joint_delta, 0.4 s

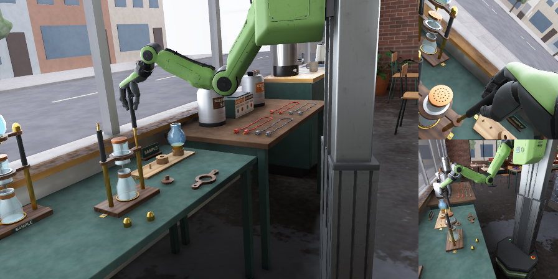R joints 27 9 91 -81 10, 623 -245 360, 2 -4 -100, 98 -22 3, 12, tips 15 32 124, 23 61 125, 6 58 125, -10 42 59. Torso joints 884. Base. Camera 72 1012 595, 19 -94 -28, -98 -18 -7

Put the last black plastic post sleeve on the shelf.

R467494429608496488t500506499i500498500m501497499r500500500 B500500500
